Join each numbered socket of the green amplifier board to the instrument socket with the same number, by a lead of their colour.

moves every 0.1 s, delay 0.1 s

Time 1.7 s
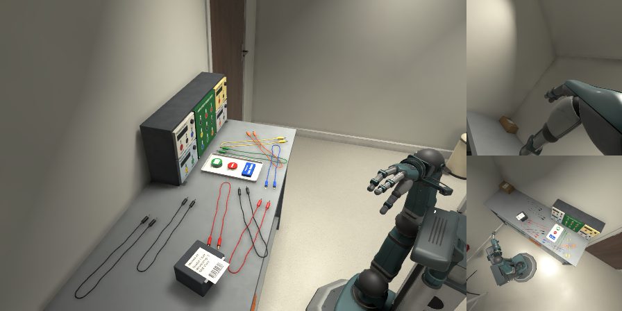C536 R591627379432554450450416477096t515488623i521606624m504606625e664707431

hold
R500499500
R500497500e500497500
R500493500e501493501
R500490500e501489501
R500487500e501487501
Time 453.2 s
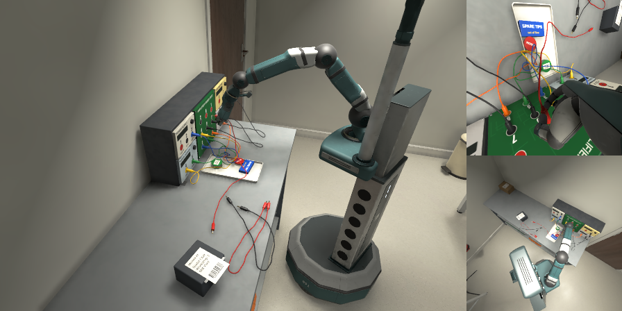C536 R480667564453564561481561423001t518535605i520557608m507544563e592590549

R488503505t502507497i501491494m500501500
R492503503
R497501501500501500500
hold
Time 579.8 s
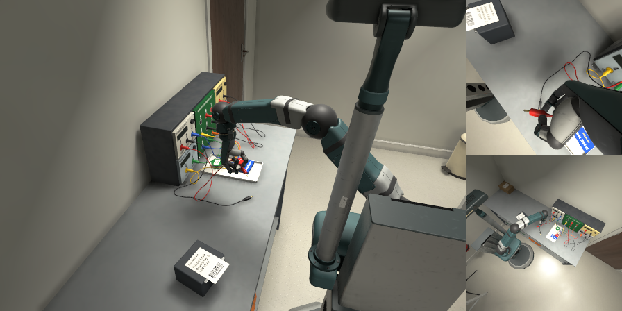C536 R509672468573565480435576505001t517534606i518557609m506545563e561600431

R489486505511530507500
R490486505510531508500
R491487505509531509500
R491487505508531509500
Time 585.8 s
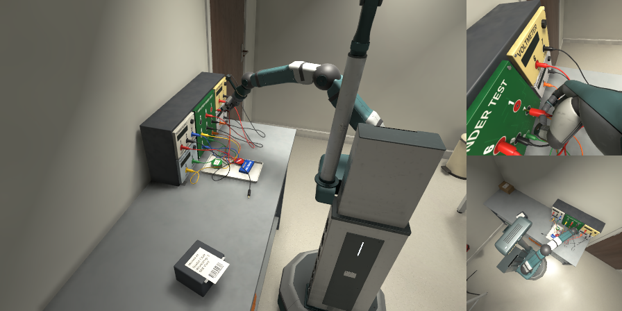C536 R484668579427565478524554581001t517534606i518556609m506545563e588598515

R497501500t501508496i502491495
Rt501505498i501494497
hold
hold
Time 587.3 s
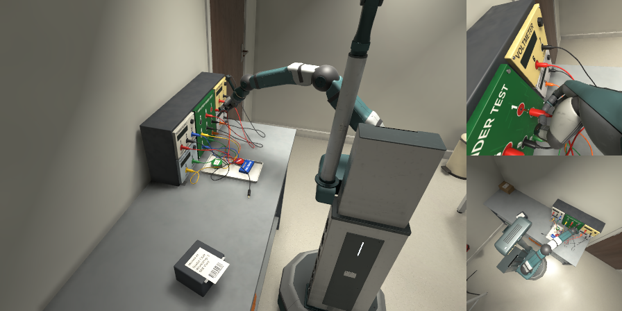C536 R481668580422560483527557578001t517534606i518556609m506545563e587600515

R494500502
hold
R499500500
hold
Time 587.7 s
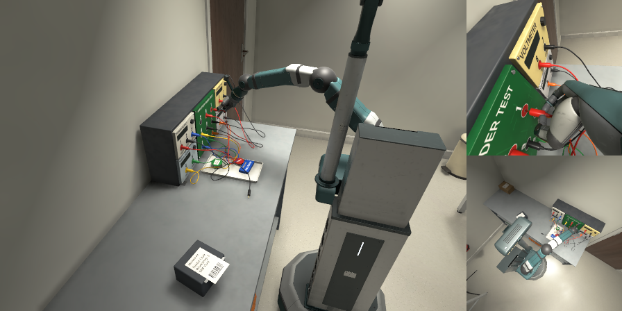C536 R479668581422560483527557577001t517534606i518556609m506545563e585602516

hold
R497500501t501507497i502492495
R494500502500500500500t502511495i503489493m500500501
R493500502t502515493i503486491
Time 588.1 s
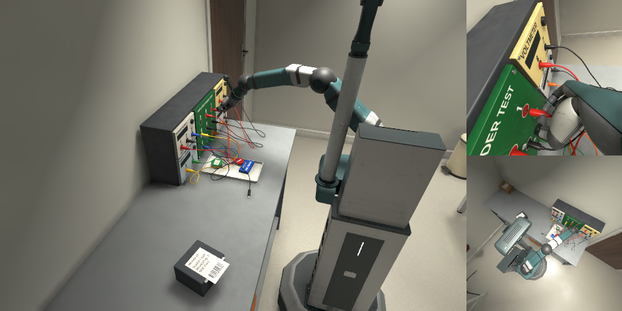C536 R479669581422560483527557577001t517534606i519556609m506545563e585602516

R493501502t502516491i501484489
R494499501t503518490i498483488
R496500500500500500500m500500499
hold
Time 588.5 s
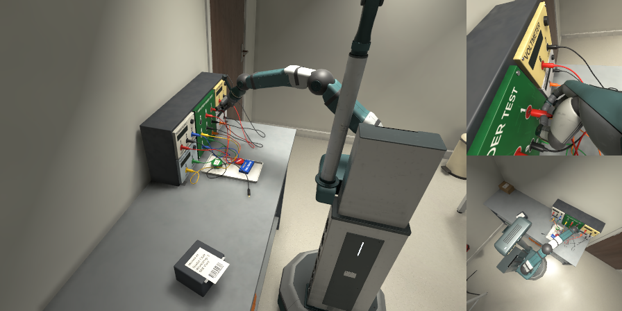C536 R477669582422560483527558577001t515535606i519557609m506545564e583604517

R497501500
R497501500500500500500
hold
hold
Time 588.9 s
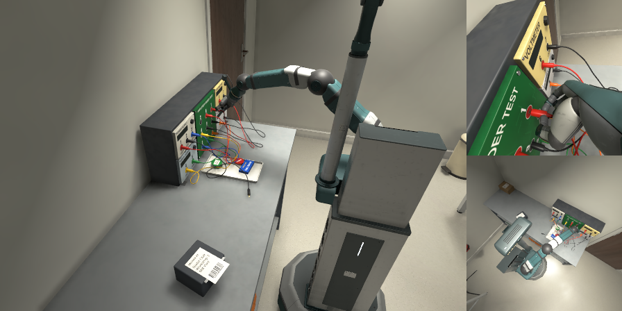C536 R477668582422559483527558577001t515535606i519557609m506545563e583604517

hold
Rt504516491
Rt503512494i502487492
Rt501504498i500495498
Rt500499500i500501500
Rt500497500i499503500
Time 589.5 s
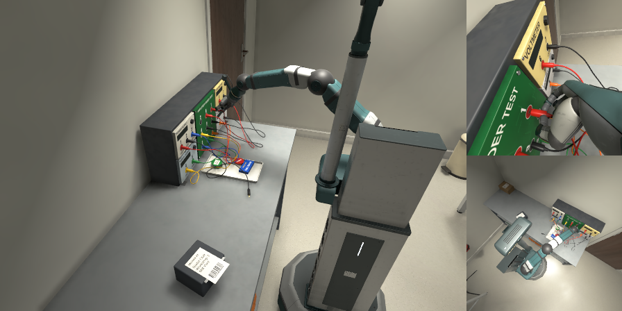C536 R477669582422559483527558577001t515535606i519557609m506545563e583604517

Rt500494501i500505500
R500501501t501492502i499508499m500499505
R501500501t502495501i499506499m500498507
Rt502500500i499503499m500498508
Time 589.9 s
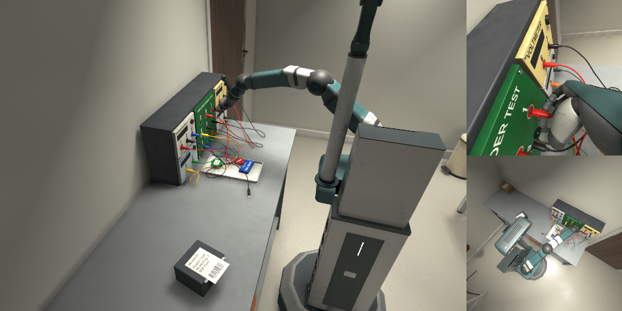C536 R476669582422560482527558577009t515529606i518562609m506544563e583605517

Rt502503499m500500506
R503500499i500499500m500501505
R506500498t501501500m500501504
R508501497m500501504
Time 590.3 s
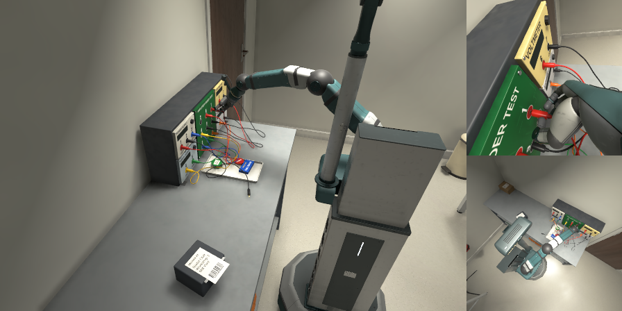C536 R477669582422560483527558577009t517529606i518565608m506543572e583604517

R508501496
R507501497
R504500498
R502500499m499500500
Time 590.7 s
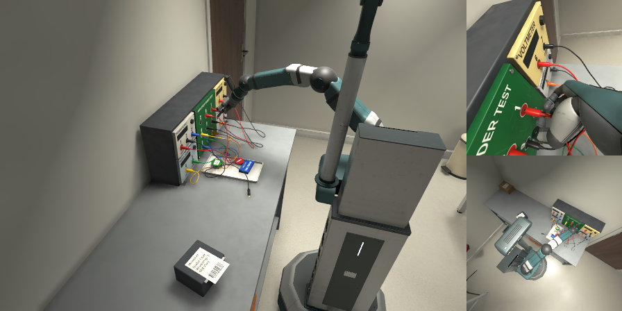C536 R480669581422560483527558577009t517530607i518565608m506544576e585601516

R500500499
R500500499
Rt500505500i500495500m500500499
hold
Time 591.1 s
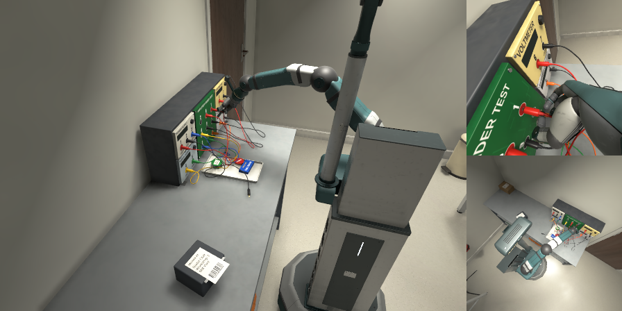C536 R480669580422560483527558577009t517530607i518564608m506544576e586601515

Ri500495500
Ri501494500
Rt500501500i501494500
Rt500501500i501494500
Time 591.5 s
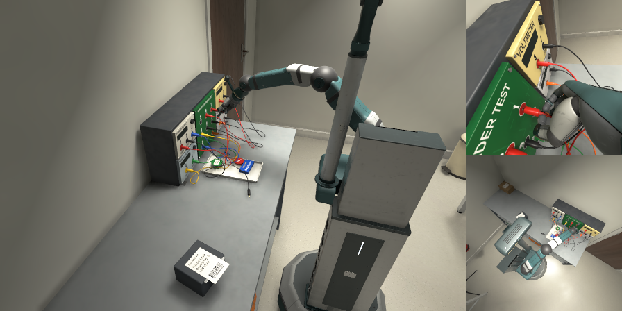C536 R480669580422560483527558577001t517535607i518558609m506544575e586601515

Rt500502500i500494499
Rt500503500i500494499
Rt500499499i500499499
Rt501504497i501495497m500500499
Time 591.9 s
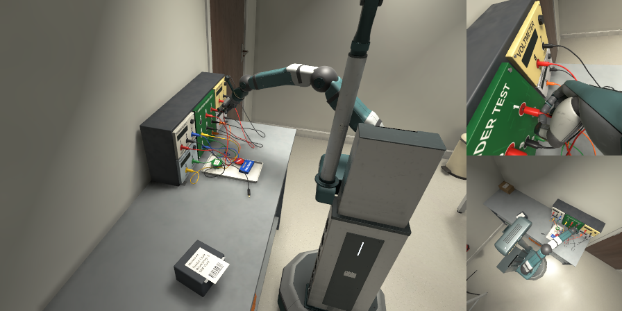C536 R480669580422560483527558577000t517536607i519553609m506544574e586601515

Rt501509495i502491494m500500497
Rt501512494i502488493
Rm500500497
R500499501i502489493m500500497
R498499501t501508496i501492495m500500497
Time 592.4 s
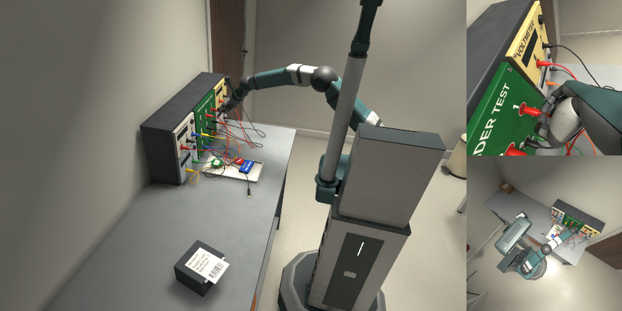C536 R480669580422560483527558577000t518536606i520552608m506544572e586601515

R495499501t501510495i501490494m500500497
R492499502t501511494i502489493m500500497
R490499502t501512494m500500497
R488500502m500500497
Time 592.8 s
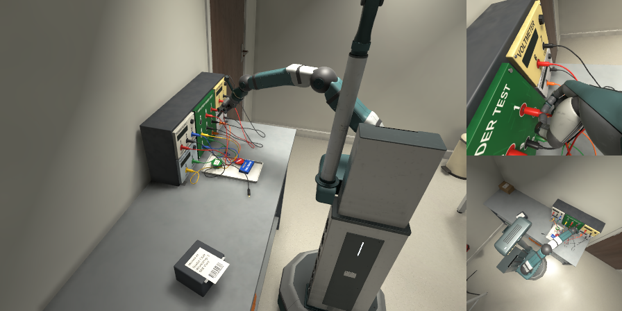C536 R480669581422560483527558577000t517536606i519552608m506544568e585602516

R490500502m500500497
R490500503m500500497
R489499503
Rm500501498
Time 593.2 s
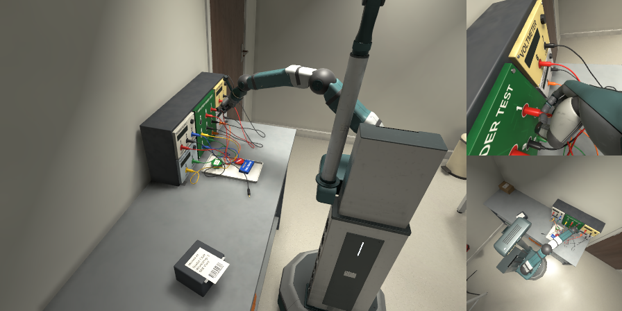C536 R479669581422560482527558577000t517537606i519552607m506544564e584603516

hold
hold
R492500502500500500500t502510495i502490494m500500501
R494500502t501503499i500499498m500500504
R495500501t501496502i499509500m500499509
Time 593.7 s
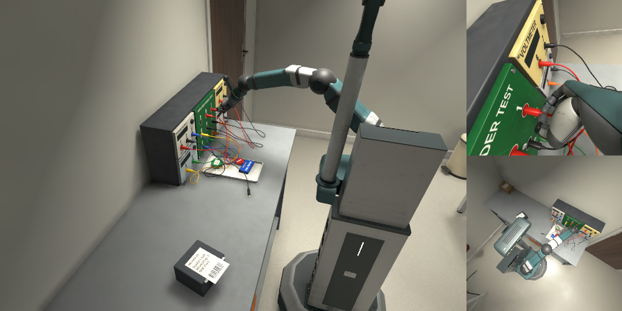C536 R479669581422560483527558577000t517537605i519552607m506545562e584603516

R497500501t500493501i498512500m500499507
R500500501t500491502i498513501
R503500500t501491502i499508501m500500504
R509495499500501500500t501493502i500502501m500500504
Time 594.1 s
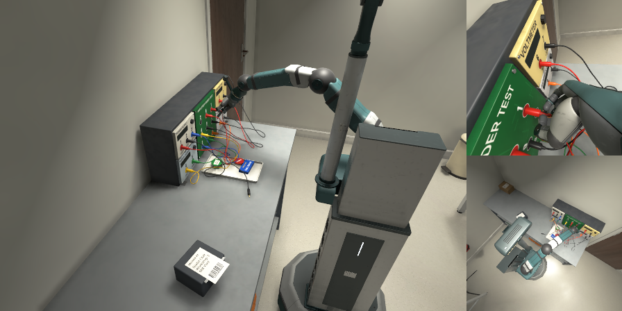C536 R478669581422560483527558577006t517533605i518563607m506544570e584603516

R514489500t500499500i500499500m500500506
R518484498500501500500t500502499m500500503
R522482495t500501499i500501500m500500501
R528480489502499500500i500501500m500500499
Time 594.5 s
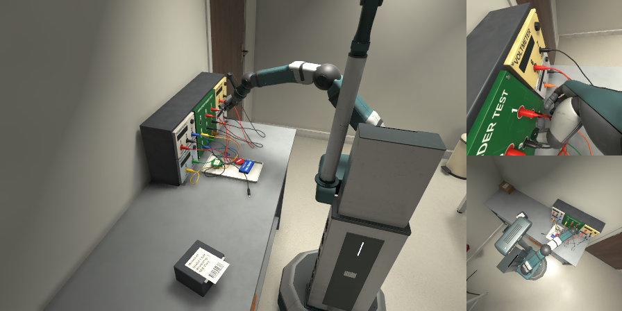C536 R484665581421559484528558576011t517528607i518565608m506543575e589597514

R533481482504496500500
R533487475509491500500
R530494470512487500500
R526498468513486500500
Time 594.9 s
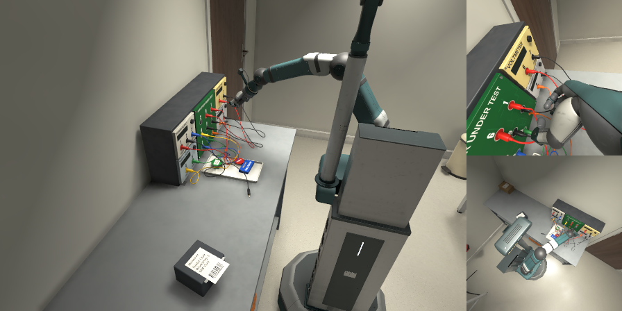C536 R497658573422560483523552582012t518528606i518566608m506543575e601584506

R523499471513487500500
R517499477510489500500
R511500483507493500500
R505500491504496500500
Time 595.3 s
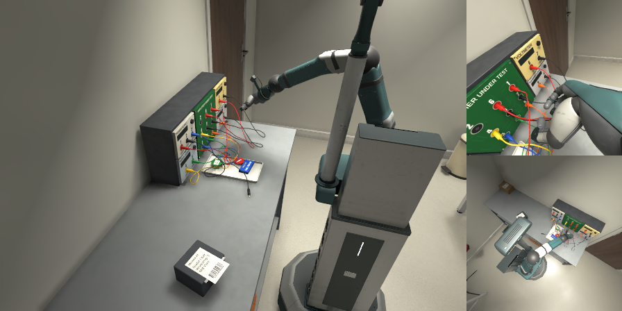C536 R507657561425563480506536593012t518528606i518566608m506543575e612577497

R501500497
hold
hold
hold
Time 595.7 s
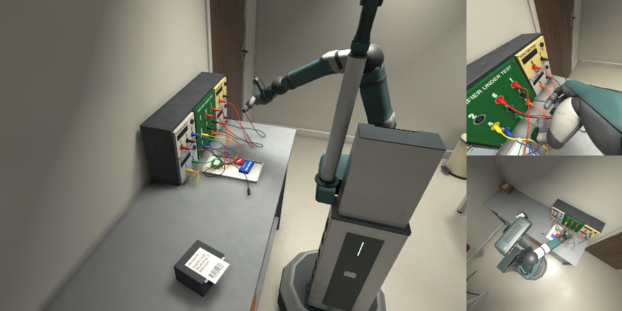C536 R509657559426564480502532595012t518528606i518566608m506543575e613576496

hold
B502500499
B508500500
B517500500
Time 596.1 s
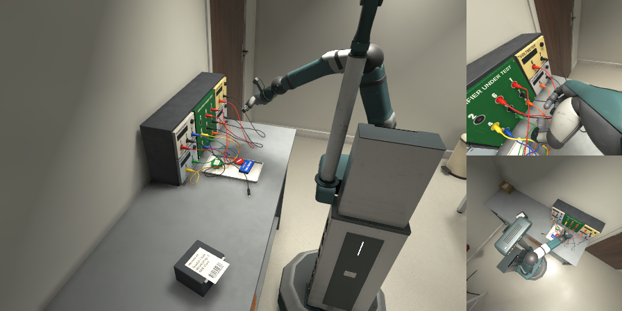C536 R509657559426564480502532595012t518528606i518566608m506543575e613576496

B526500500
B535500500
B542500500
B549500500
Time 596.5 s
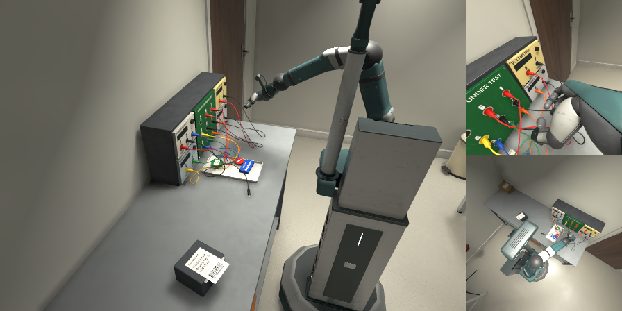C536 R513657571426564480502532595012t518528606i518566608m506543575e617576506

R500500500 B555500500
B561500501
B564500501
B566500501
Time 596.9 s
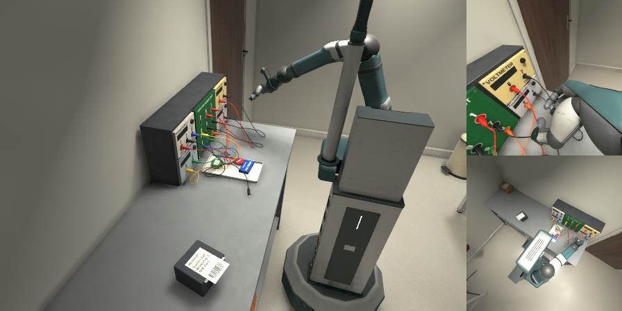C536 R520657595426564480502532595012t518528606i518566608m506543575e624576529

B568500500
B570500500
B569500501
B566500501
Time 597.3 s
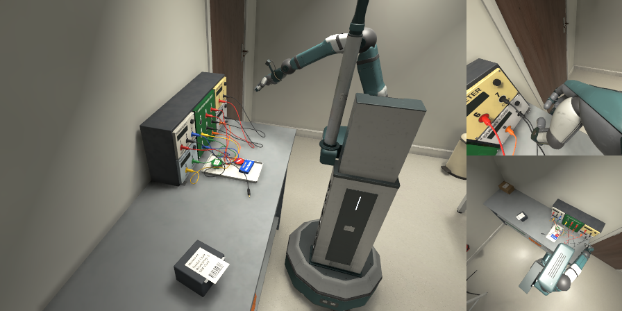C536 R529657624426564480502533595012t518528606i518566608m506543575e632576558

B563500501
B559500500
B554500500
B547500500
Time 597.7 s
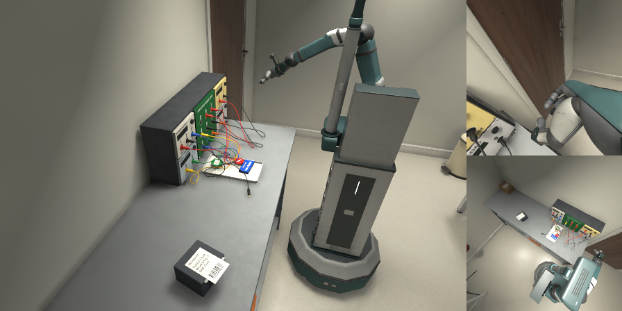C536 R536657650426564479502533595012t518528606i518566608m506543575e640576584

B540500501
B533500501
B525500500
B515500500
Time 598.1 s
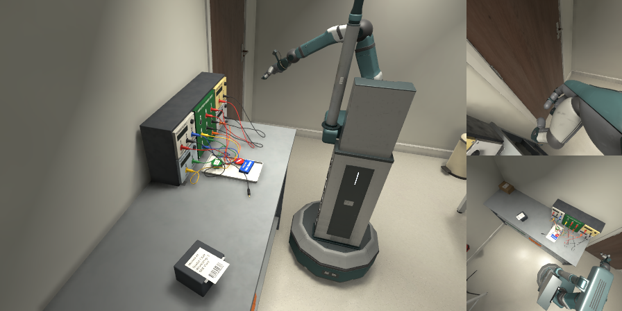C536 R541657665426564479502533595012t518528606i518566608m506543575e646576602

B506500500
B501500504
B500500512
B500500522
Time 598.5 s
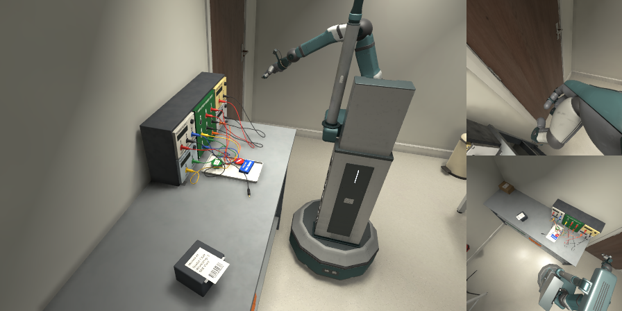C536 R541657666426564479501533595012t518528606i518566608m506543575e647576606

R500500500 B500500531
B500500540
R500500499 B500500548
R500500499 B500500555
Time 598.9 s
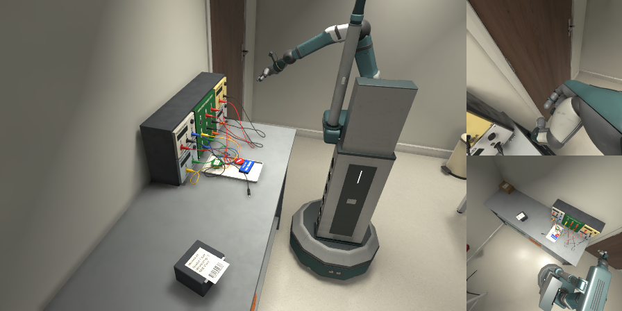C536 R532657653429564471491533594012t518528606i518566608m506543575e644576603

B500500561
B500500567
B500500572
R500500499 B500500575
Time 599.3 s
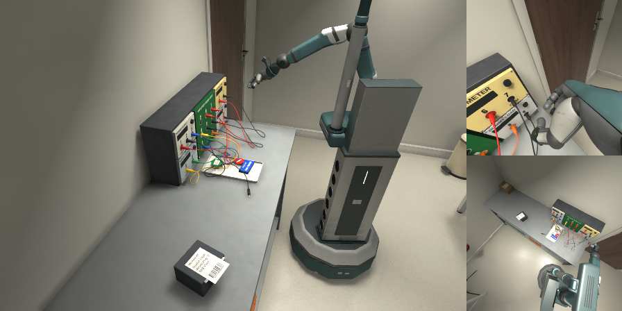C536 R519657625436564458473533591012t518528606i518566608m506543575e639576598

R500500499500500500500 B500500578
B500500580
B500500581
B500500580
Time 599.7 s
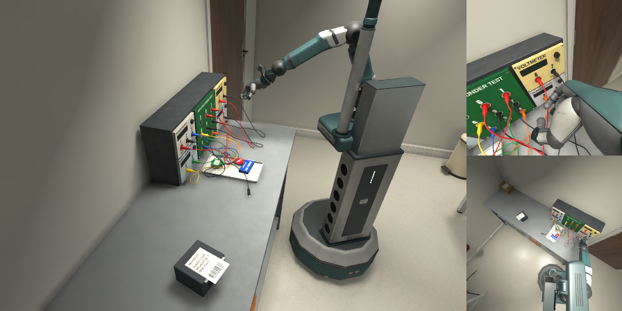C536 R511657587448564444452533581012t518528606i518566608m506543575e633576590

B500500578
B500500575
B500500572
B500500568
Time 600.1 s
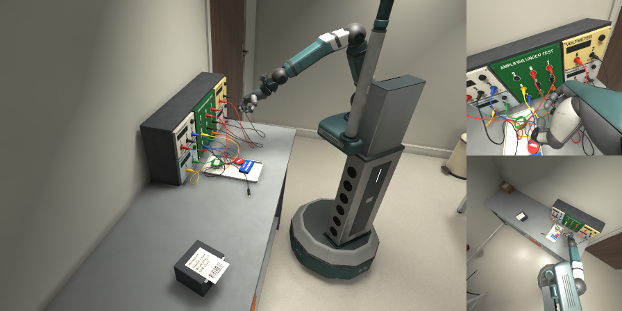C536 R512657550462564433434533568012t518528606i518566608m506543575e630576581

B500500562
B500500554
R500499501 B500500547
B500500539
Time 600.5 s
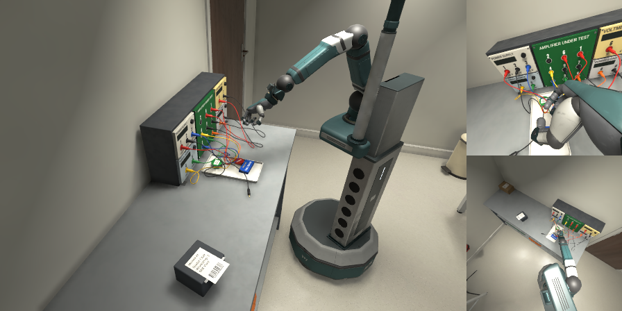C536 R519657521475564427423533555012t518528606i518566608m506543575e629576574

B500500531
R500500500 B500500522
R500500501 B500500513
hold
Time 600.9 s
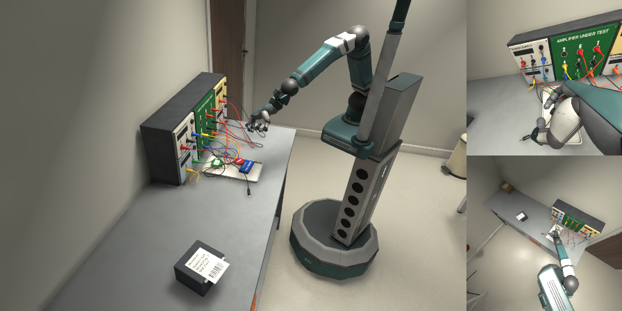C536 R524657509481564425419533548012t518528606i518566608m506543575e630576570

R500500501
hold
R500500500
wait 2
R499508497501498501500
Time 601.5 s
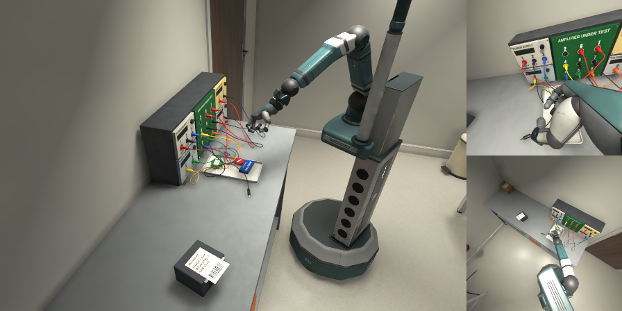C536 R524657509482564425419533548012t518528606i518566608m506543575e630576570

R497517492502496503500
R494528486503494505500
R493536483503492506500
R492543480504491508500
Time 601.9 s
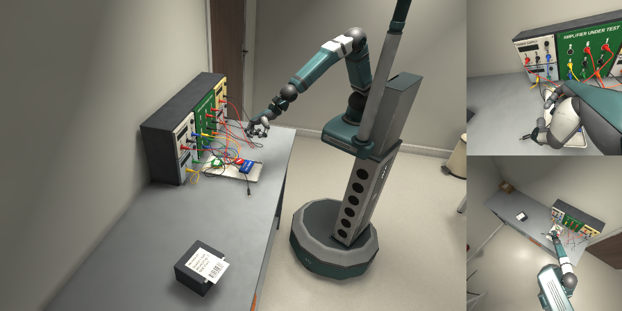C536 R523664505483565426415528544012t518528606i518566608m506543575e625578567

R491548477505490509500
R490550476505490509500
R491549477505490509500
R492544479504491509500
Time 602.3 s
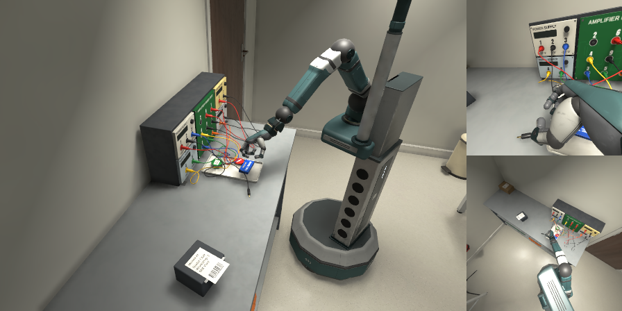C536 R519685496486569429406514532012t518528606i518566608m506543575e612588558

R493539481504493508500
R495529486503495505500
R497519491502497504500
R498509496
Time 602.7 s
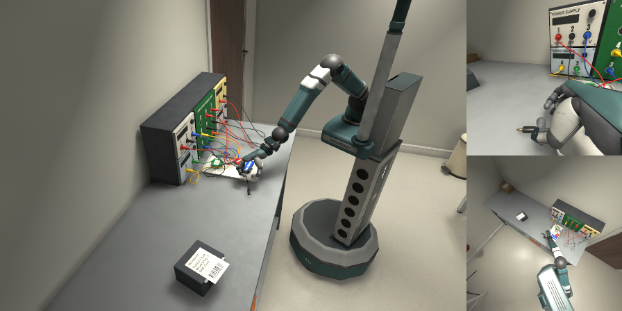C536 R515702488486572432402502522012t518528606i518566608m506543575e602600550

R500503499500500501500
R500500500500500500500
hold
R500500500
